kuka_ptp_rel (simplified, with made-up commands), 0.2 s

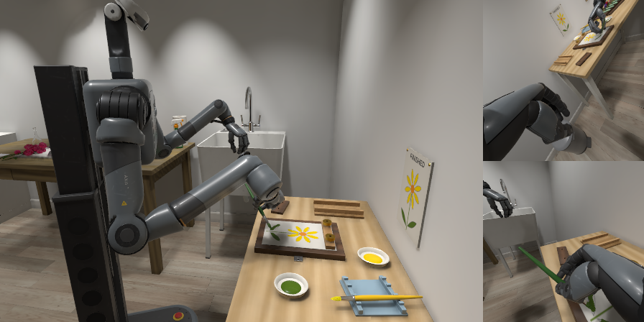R joints -7 19 0 124 62 -82 5, 442 -150 81, -27 57 -78, 90 43 0, 6, tips 16 35 123, 25 59 124, 6 58 125, -14 43 57. L joints 5 34 18 115 66 -98 -38, 490 362 140, 0 -1 -100, -64 77 -1, 14, tips 16 -31 124, 25 -62 125, 6 -62 125, -14 -62 121. Torso joints 665. Base. Camera 176 -990 487, 23 93 -28, 97 -24 -2

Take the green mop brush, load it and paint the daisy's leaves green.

R: PTP_REL {A1 1.64, A2 -0.04, A3 -0.54, A4 -1.44, A5 -0.33, A6 0.25, A7 0.36}
R: GRIP(0.0)
L: PTP_REL {A1 -0.03, A2 0.00, A3 0.02, A4 0.05, A5 0.01, A6 -0.01, A7 0.01}
L: GRIP(13.9)
